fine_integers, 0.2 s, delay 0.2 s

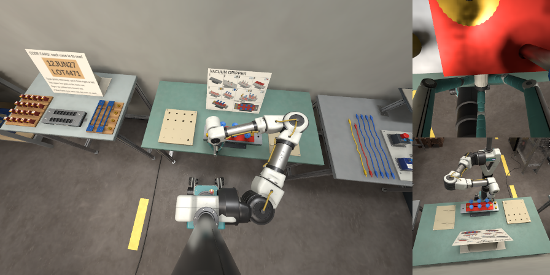R 361 -68 18, -22 -11 -97, -55 -81 22, 25, tips 0 -19 199, 16 10 199, -16 9 199. Base. Camera 103 -5 955, 36 1 -93, 1 -100 0
36055,-6783,1780,28188,-8844,-2708,2468,0,-1891,19882,1608,973,19907,-1604,925,19906,0,0,0

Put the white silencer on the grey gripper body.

36067,-6104,4125,28193,-8844,-2700,1000,0,-834,19609,293,102,19454,-356,186,19525,2,1,1
